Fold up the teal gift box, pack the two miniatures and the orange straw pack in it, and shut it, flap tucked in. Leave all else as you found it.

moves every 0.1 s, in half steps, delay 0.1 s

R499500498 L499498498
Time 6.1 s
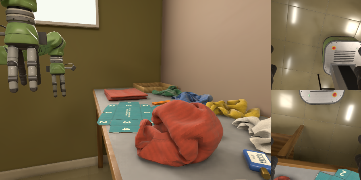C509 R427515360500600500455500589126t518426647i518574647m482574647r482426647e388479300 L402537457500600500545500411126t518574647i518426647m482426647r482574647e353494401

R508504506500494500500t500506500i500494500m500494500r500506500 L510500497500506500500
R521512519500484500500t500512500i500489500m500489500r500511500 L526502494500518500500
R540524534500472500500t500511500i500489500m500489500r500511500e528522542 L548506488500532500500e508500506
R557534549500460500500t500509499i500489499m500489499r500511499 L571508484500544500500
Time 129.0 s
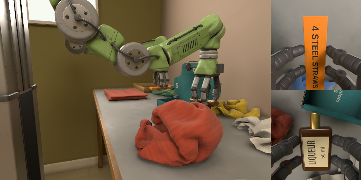C509 R564535398500600500575500567046t519469646i518531646m482531647r482469646e495499376 L539535496501600501471500596028t518521646i518476646m482477646r482522646e466485471

R492498549500444500500 L469498485498544501500
R490498550502444499500 L473500484500544500500
R490498550502444499500 L477500483500544500500
R492496549500446500500 L483498483498544501500
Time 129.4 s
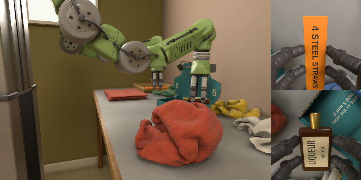C509 R563535409500600500541500591046t519469646i518531646m482531647r482469646e495497380 L533535493501600501504499600028t518521646i518476646m482477646r482522646e460488468

R492496549500446500500 L487498482500544500500
R493498551502444499500 L493498480500544500500
R492500549500444500500 L499500477501544502500e505514493
R492502546500448500500 L503498476501542502500
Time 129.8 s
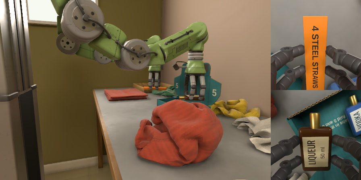C509 R561535420500600499501501600046t519469646i518531646m482531647r482469646e496495386 L530535489501600500536500593028t518521646i518476646m482477646r482522646e458490467

R492508543500452500500 L506500476498542501500
R496528532503464500500 L506498476500544500500
R498550520502478499500 L506498476500544500500
R502574509502490499500 L506498476500544500500
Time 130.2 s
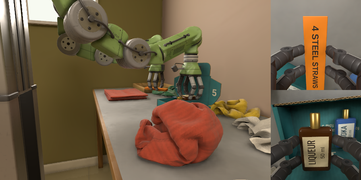C509 R560538429500600499467500594046t519469646i518531646m482531647r482469646e496494390 L532536484500600501564500577028t518521646i518476646m482477646r482522646e459492465

R504586502 L506498476500544500500
R502574499 L505498475500542500500
R500552497t500504499i500494499m500494499r500506499 L505498478500538500500
R499526498t500501500i500498500m500498500r500502500 L504498483500530500500
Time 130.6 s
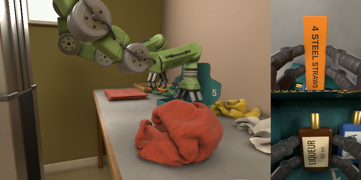C509 R561555431500600500462500593046t519469646i518531646m482531647r482469646e496498390 L533535479500600501585500553028t518521646i518476646m482477646r482522646e460493464

R497508497t500499500i500501500m500501500r500499500 L502498487499522498500
Rt500499500m500501500r500499500 L499498493499512498500
Rt500498500i500502500m500502500r500498500
Rt500498500i500503500m500503500r500498500
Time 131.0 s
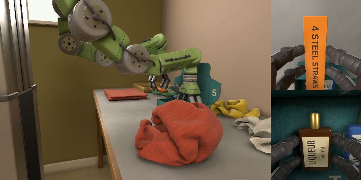C509 R561558431500600500463500593049t519468647i518533647m482533647r482468647e495498390 L534535477500600500593499537028t518521646i518476646m482477646r482522646e461493463

Rt500496500i500504500m500504500r500496500
Rt500497500r500497500
hold
hold
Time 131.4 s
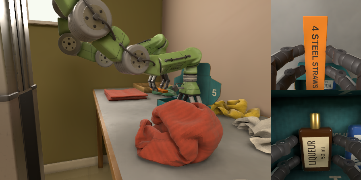C509 R561558431500600500463500593055t519464647i518536647m482536647r482465647e495498390 L534536477500600500593500537028t518521646i518476646m482477646r482522646e461493463

R496476498
R495452497
R493428498
R493414495 L499496496
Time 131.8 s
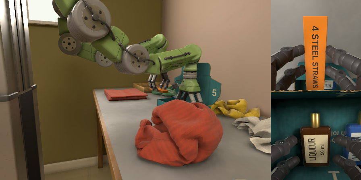C509 R561554430500600500463500593056t519464647i518536647m482536647r482464646e495498390 L534536477500600500593500537028t518521646i518476646m482477646r482522646e461493463

R497422487498500501500r500499500 L507496478
R502442472 L519498455
R513468444 L531500429t500494499
R522482421 L542498407
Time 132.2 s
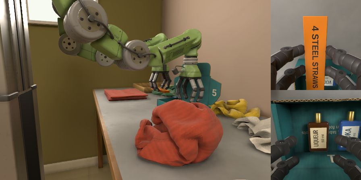C509 R561539428501600500463500593056t519464647i518536647m482537647r482464646e496495389 L536535472500600500593500537028t518521646i518476646m482477646r482522646e462493461

R527492406 L545498396
R529490399500498500500t500502500i500497500m500497500r500503500 L545498393
R526484401503486500500t500503499i500495499m500495499r500505499 L543498400
R521478411508474501500t500502500i500498500m500498500r500502500 L540500411
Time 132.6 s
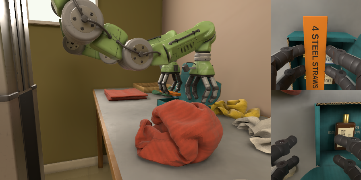C509 R567536409500600500462500593056t519464647i518536647m482536647r482464646e498495381 L546536452500600501593500537028t518521647i518476646m482477646r482522646e470489454

R516472429511462501500t500505500i500495500m500495500r500505500 L529516436
R510470447513454500500t500501500i500498500m500498500r500502500 L519534460
R509468461513450500500t500505499i500492499m500492499r500508499 L511558485
R507470471513448500500t500503500i500497500m500496500r500503500 L506574500
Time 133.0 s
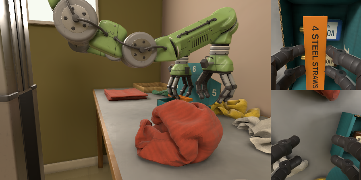C509 R571531393499600508440493580047t519468646i518531646m482532647r482468646e500492372 L553540437500600501593500537028t518521647i518476646m482477646r482522646e477486447

R510470481512448498500t500504500i500496500m500496500r500504500 L500566506
R511472488512448498500t500503501i500496501m500496501r500503501e521458487 L498546504e500512503
R514474498512448495500t500504501m500496501r500504501e523458493 L497524503e501512502
R518476506510448494500t500504500i500496500m500495500r500504500 Lt500496498i500507498m500507498r500494498
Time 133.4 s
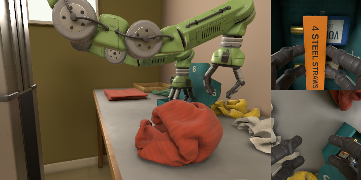C509 R573525389494598516415487550038t519472646i518527646m482527646r482473646e503485368 L554553437500600500593500537028t518521647i518476646m482477646r482522646e478490447

R521480516509448492500t500505500i500496500m500496500r500505500 Lt500499500i500502500m500502500r500498500
R525478523508448491500t500503499i500496499m500496499r500503499 Lt500501500i500499500m500499500r500501500
R526482530508450491500t500506499i500491498m500491498r500508498 Lt500501500i500498500r500501500
R527480532508450491500t500501500i500499500m500498500r500501500 Lt500502500i500498500m500498500r500502500
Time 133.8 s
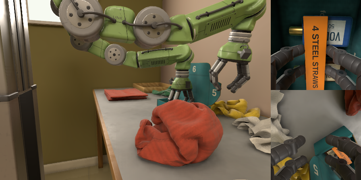C509 R578521391492597521401489513029t519477646i518522646m482522647r482478646e509478369 L554554437500600500593500537030t518522647i518476647m482477647r482523647e477491447

R527482532507450489500t500503499i500495499m500495498r500505499 Lt500502500i500498500m500498500r500502500
R526482530507452489500t500499501i500503501m500504501r500498501 Lt500507500i500495500m500494500r500505500
R521486524505460490500 Li500495500r500505500
R513488518505472493500 Li500497500m500496500
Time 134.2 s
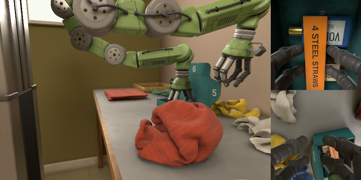C509 R585517398490597523403495476021t519480646i518518646m482517645r482482646e516470372 L554554437500600500593500537036t518525647i518473647m482474647r482525647e477491447

R505492509503486495500 Lr500503500
hold
R496498501 Lr500501500
hold
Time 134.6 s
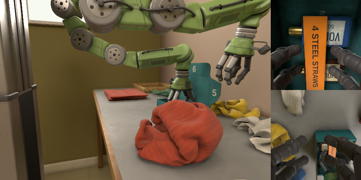C509 R587516401490597524407499463025t519479647i518521646m482521647r482480646e518467373 L554554437500600500593500537044t518530647i518470647m482470647r482530647e477491447

hold
R497498500
L498488501
L494468500
L492444499
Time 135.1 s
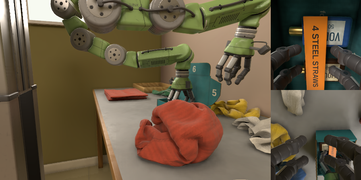C509 R587516401490597524407500463025t519479647i518521646m482521647r482480646e518468373 L555553437500600500593500537044t518530647i518470647m482470647r482530647e477491447

L490428501
L486430512t500499500i500501500m500501500r500499500
L480446532497498500500
L473462557493496498500t500497499i500502499m500503499r500497499
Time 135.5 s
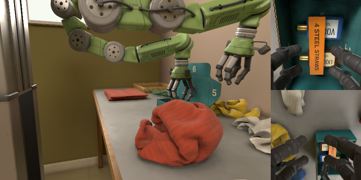C509 R587516400490597524407500463025t519479647i518521646m482521647r482480646e518468373 L553540437501600500593499537044t518530647i518470647m482470647r482530647e476488447

L464470581490496498500t500493498i500508498m500508498r500492498
L458472596489496499500t500497500i500504500m500504500r500496500
L458472599490496498500t500497500i500504500m500504500r500496500
L457474597490496498500t500500501i500499501m500500501r500500501
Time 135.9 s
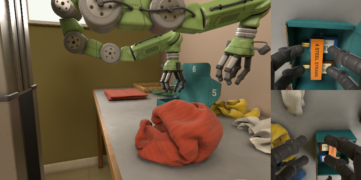C509 R587516401490597524407500463025t519479647i518521646m482521647r482480646e518468373 L546533452503600494592500540033t518524646i518475646m482475646r482524646e469489456

L457474597490496498500t500498500i500501500m500502500r500498500
L461472593489496496500t500495499i500507499m500507499r500493499
L467472588490496498500t500499500i500500501m500500501r500500501
L484472577490498498500t500496499i500505499m500505499r500496499
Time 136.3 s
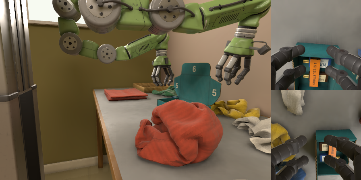C509 R587516401490597524407500463025t519479647i518521646m482521647r482480646e518468373 L538527473506599486590500543030t518523646i518476646m482477646r482523646e462489465

L510472558492500497500t500500501i500500501m500500501r500501501
L540470534493504498500t500498500i500504499m500504499r500496499
L567468514495508497500t500501501i500500501m500499501r500501501
L572468502496510495500m500499500
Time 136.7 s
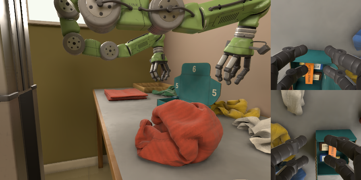C509 R587516401490597524407500463025t519479647i518521646m482521647r482480646e518468373 L540521486508597479591502542025t518521647i518479646m482480646r482520646e466483472

L560474496496508495500
L537482494
L515490495
hold
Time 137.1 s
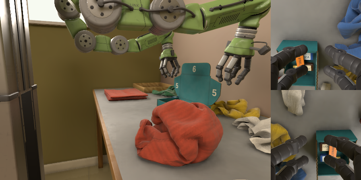C509 R588516401490597524407500463025t519479647i518521646m482521647r482480646e518468373 L553516486508597476593501537026t518521647i518479647m482479646r482521647e477476476

hold
hold
L498500501
R497500503t500501500m500499500 L499502498t500499500r500499500
